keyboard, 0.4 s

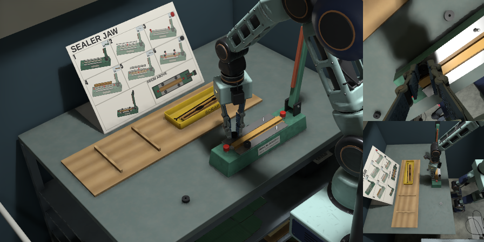R 72 1062 1307, 0 100 1, 96 0 28, 19. Base. Camera 1151, -5 61 79, 100 8 0

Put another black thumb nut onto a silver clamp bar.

> d1 k1 e52 x9
